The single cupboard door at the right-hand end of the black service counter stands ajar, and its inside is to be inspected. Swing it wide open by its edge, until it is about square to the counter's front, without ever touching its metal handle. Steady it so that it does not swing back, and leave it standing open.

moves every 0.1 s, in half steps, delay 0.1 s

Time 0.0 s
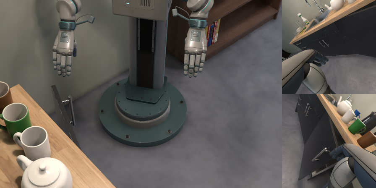C547 R435791562500600500486500401093t515490622i521603619m504605623r487605619l472601598e404724664 L546775545499600500515500599093t515510622i521397619m504395623r487394619l472398598e531705649

hold
R495498495498502500500 L509500503
R489494486496502501500 L522500508e500500502
R479488471494504501500 L543500515e498500500
R468484455490508502500 L563500524e502500500
R457482440487510504500 L580502531e512496500
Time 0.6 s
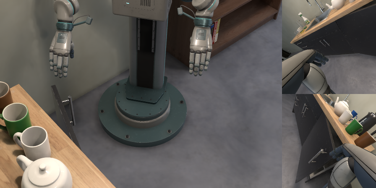C547 R431788556499600495482495402093t515490622i521603619m504605623r487605619l472601598e405725661 L554775548499600500516500599093t515510622i521397619m504395623r487394619l472398598e532705649

R452484431483512505500 L595502534e522494498
R452490431482512503500 L595500534e526492496
R455500437484510503500 L585500532e528492495
R463508450489508504500 L565500525e526494496
R474512468490506504500 L548500518e517498495
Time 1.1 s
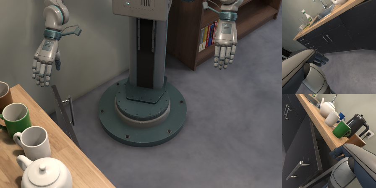C547 R419787538495598483473482406093t515490622i521603619m504605623r487605619l472602598e408727652 L577775557499600500516500599093t515510622i521397619m504395623r487394619l472398598e539703649

R487508484494504501500 L526500510e510500496
R495502493
L500500500
hold
hold
R500508502 L500500500
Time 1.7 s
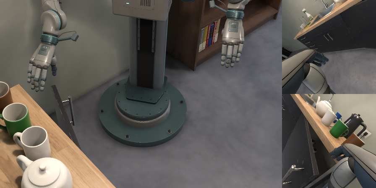C547 R417788536494598480471479407093t515490622i521603619m504605623r487605619l472602598e408728651 L581776558499600500516500599093t515510622i521397619m504395623r487394619l472398598e540703648

R500522502500500502500
R500542502
R500562502
R505574503e499514484
R511574506e499516482
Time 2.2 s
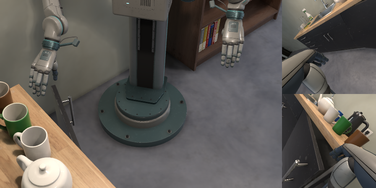C547 R417798536493598480471479407093t515490622i521603619m504605623r487605619l472602598e409729648 L581776558499600500516500599093t515510622i521397619m504395623r487394619l472398598e540703648

R522554512
R538526518498496500500
R553508527496492501500
R571506536496488501500
R584504538494486501500
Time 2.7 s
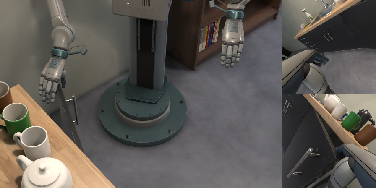C547 R427808541494597478475477406093t515490622i521604619m504605623r487605619l472602598e410728648 L581776558499600500516500599093t515510622i521397619m504395623r487394619l472398598e540703648

R594504537492484501500
R599506534492482501500
R602506529492482501500
R605506522494482501500
R606506516494482501500
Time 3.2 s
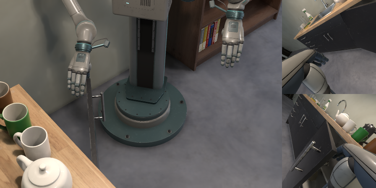C547 R453809550496595470490470405093t515490622i521604619m504605623r487605619l472602598e413727646 L581776558499600500516500599093t515510622i521397619m504395623r487394619l472398598e540703648

R607506508492482499500
R608506504492482499500
R607506498492482499500
R607506494492480499500
R604506488491480497500
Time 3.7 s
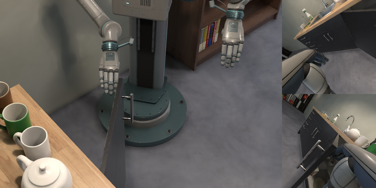C547 R482811551501593463506463407093t515490622i521604619m504605623r487605619l472602598e424730636 L581776558500600500516500599093t515510622i521397619m504395623r487394619l472398598e540703648

R604504482491482497500
R603504476491482497500
R602504470491482497500
R597504465491482497500
R591504460491482497500
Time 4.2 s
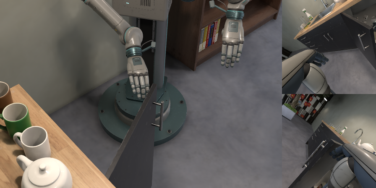C547 R510812544510590457520456413093t515490622i521603619m504605623r487605619l472602598e439737625 L581776558500600500516500599093t515510622i521397619m504395623r487394619l472398598e540703648

R584504457491484497500
R577504454491484497500
R569504454493486497500
R563502455493488497500
R555502456493488497500
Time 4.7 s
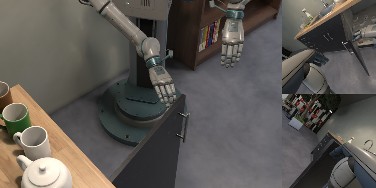C547 R532813532518587454532450419093t515490622i521603619m504605623r487605619l472602598e453748618 L581776558500600500516500599093t515510622i521397619m504395623r487394619l472398598e540703648

R547502457493488497500
R540502459495490497500
R536502461496492499500e536538496
R531500466496494499500e528542495
R526500471496494499500e521544494
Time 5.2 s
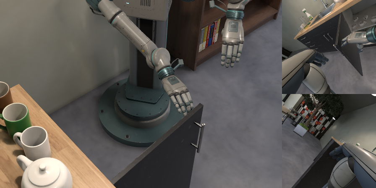C547 R545813522524585452539447425093t515490622i521603619m504605623r487605619l472602598e464758616 L581776558499600500516500599093t515510622i521397619m504395623r487394619l472398598e540703648

R522500474498494498500e522542496
R517502479498496498500e522534498
R513502483498498498500
R510500486498498498500
R509498490
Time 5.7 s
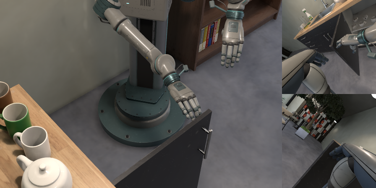C547 R550814516526583452541445427093t515490622i521603619m504605623r487605619l472602598e470766616 L581776558499600500516500599093t515510622i521397619m504395623r487394619l472398598e540703648

hold
hold
hold
hold
R494490503e481498497
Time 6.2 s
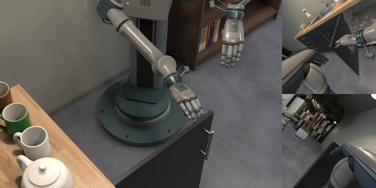C547 R551814515527583451541444428093t515490622i521603619m504605623r487605619l472602598e471766617 L581776558499600500516500599093t515510622i521397619m504395623r487394619l472398598e540703648

R490476510e464490494
R485456517
R482440523
R474434539
R467438556
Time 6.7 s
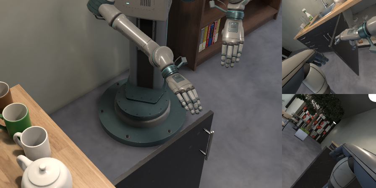C547 R547801521527583451541444428093t515490622i521603619m504605623r487605619l472602598e459756616 L581776558499600500516500599093t515510622i521397619m504395623r487394619l472398598e540703648

R460454572
R455472583
R459488578
R465496567
R476500547
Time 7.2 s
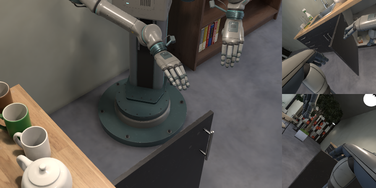C547 R536793541527582450541443428093t515490622i521603619m504605623r487605619l472602598e438747620 L581775558499600500516500599093t515510622i521397619m504395623r487394619l472398598e540703648

R483502531
R493504515
hold
R500502500
hold
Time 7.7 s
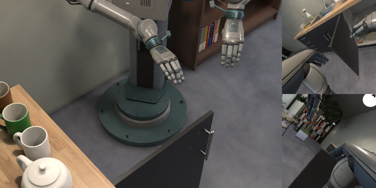C547 R534794545527583451541444428093t515490622i521603619m504605623r487605619l472602598e434746622 L581776558499600500516500599093t515510622i521397619m504395623r487394619l472398598e540703648

hold
hold
hold
hold
hold
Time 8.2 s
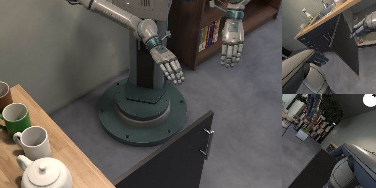C547 R534794545527583451541444428093t515490622i521603619m504605623r487605619l472602598e434746622 L581776558499600500516500599093t515510622i521397619m504395623r487394619l472398598e540703648

done
